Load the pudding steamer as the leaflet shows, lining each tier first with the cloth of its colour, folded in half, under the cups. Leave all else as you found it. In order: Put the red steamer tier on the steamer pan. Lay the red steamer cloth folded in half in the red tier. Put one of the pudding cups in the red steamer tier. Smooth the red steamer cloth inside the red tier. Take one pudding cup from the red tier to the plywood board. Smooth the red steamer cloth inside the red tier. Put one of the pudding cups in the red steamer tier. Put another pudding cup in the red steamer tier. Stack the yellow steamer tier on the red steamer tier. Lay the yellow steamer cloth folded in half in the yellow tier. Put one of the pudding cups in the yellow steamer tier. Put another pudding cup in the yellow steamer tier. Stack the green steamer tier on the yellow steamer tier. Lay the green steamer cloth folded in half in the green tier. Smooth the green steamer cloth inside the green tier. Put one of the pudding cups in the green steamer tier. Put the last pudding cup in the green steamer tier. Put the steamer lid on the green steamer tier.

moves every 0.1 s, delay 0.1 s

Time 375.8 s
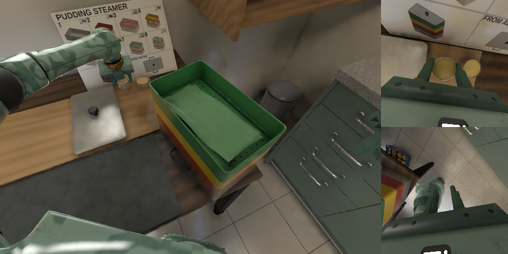C555 R596584291500600500598500479029e637533231 L431619393488594533594500535050e407557310 E512555

L514464490
L519467487
L523468485
L525469484
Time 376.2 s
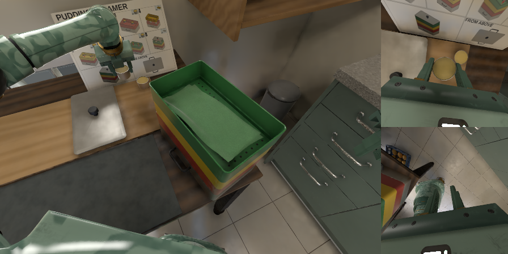C555 R596584291500600500598500479029e637532231 L438604388488594533594500535050e404550310 E512555

L526470483
L526470483
L526469484
L526469483
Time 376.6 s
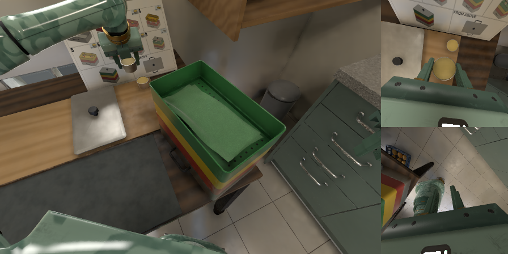C555 R596584291500600500598500479029e637532231 L449591381488594533594500535050e404544311 E512555

L526470483
L526470484
L526470484
L526470483
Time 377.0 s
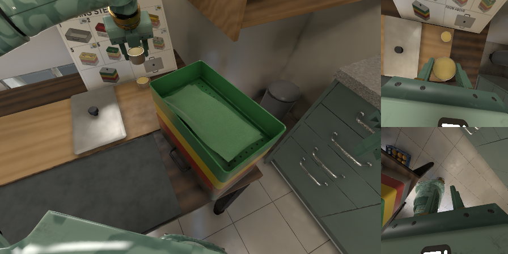C555 R596584291500600500598500479029e637532231 L460578374488594533594500535050e408537313 E512555

L525470483
L525472482
L526477479500501500500
L527485475500502501500
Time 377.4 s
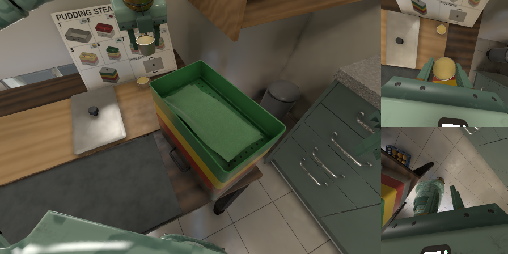C555 R596584291500600500598500479029e637532231 L472565366488594532594500535050e414528315 E512555

L527491472500502500500
L528496470499503500500
L527499469499503500500
L527499468500503500500
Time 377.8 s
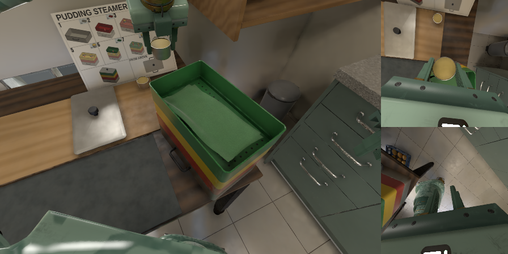C555 R596584291500600500598500479029e637532231 L484562354489594533595501531050e420521316 E512555

L528499468500503500500
L528499468500502500500
L528500468499503500500
L527500468499503499500e523493501
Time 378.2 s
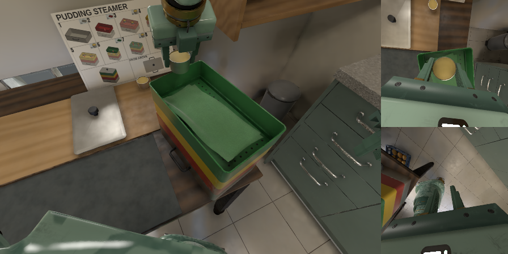C555 R596584291500600500598500479029e637532231 L497562339490594534596501527050e428515316 E512555

L527499468500503499500
L528499468500503500500
L528500468500503500500
L528499468500503500500
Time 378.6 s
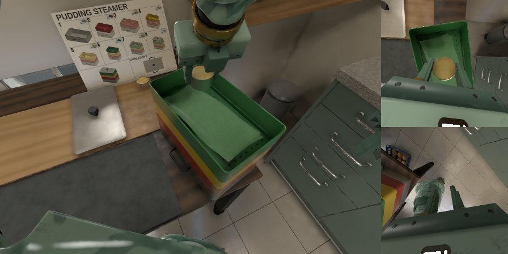C555 R596584291500600500598500479029e637532231 L509562325491594534597501523050e440510316 E512555

L527500468499503500500
L523505472499502499500e528490492
L519512477500502499500e523495494
L512521485e518508500
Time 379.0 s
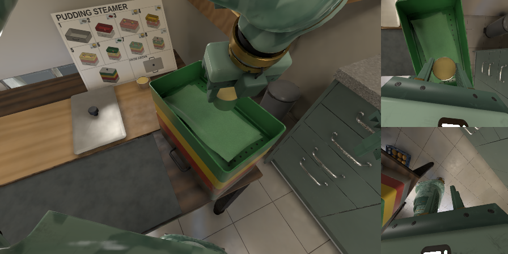C555 R596584291500600500598500479029e637532231 L520564312493594534598501520050e453505313 E512555

L506530492
L502533497
L500531499500501500500
L500525499
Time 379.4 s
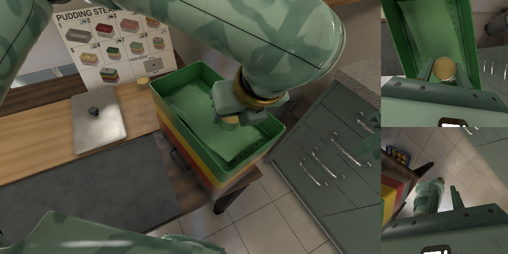C555 R596584291500600500598500479029e637533231 L523578309493594534598500519050e459511314 E512555

L500517499
L499510499
L499504500
L499503500
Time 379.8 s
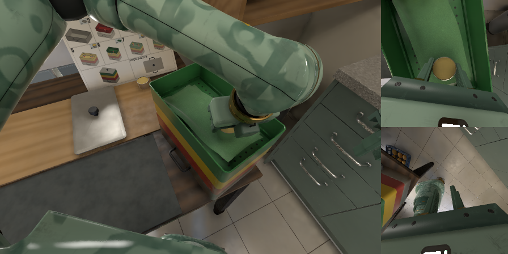C555 R596584291500600500598500479029e637533231 L523585309493594534598500518050e460516316 E512555

L500504500e500507502
L500504500
L500503500
L500503499
